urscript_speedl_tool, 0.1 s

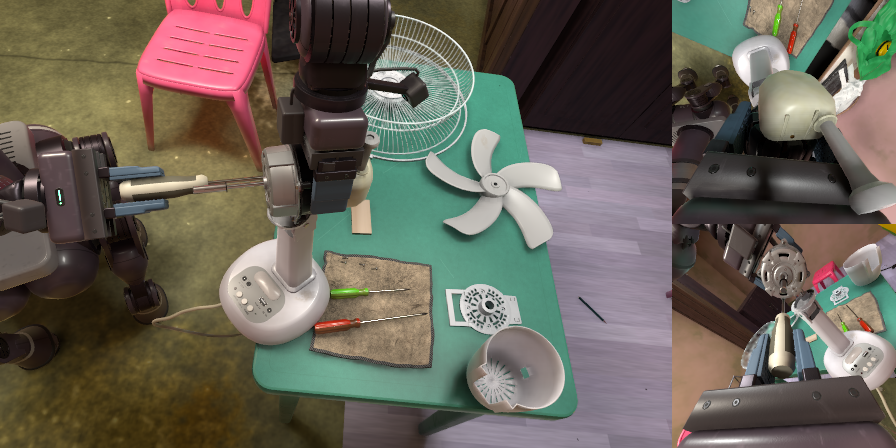R -165 424 286, 97 5 23, 17 54 -82, 25. L 22 393 295, -2 97 -23, 24 -22 -95, 74. Camera 1447, 9 86 51, 99 -10 0

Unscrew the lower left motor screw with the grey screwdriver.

speedl(in_tool([0.006, 0.008, 0.000, -0.05, -0.02, -2.22]), a=5) # right
rq_move(255) # right
speedl(in_tool([0.000, 0.000, 0.000, 0.00, 0.00, 0.00]), a=5) # left
rq_move(79) # left
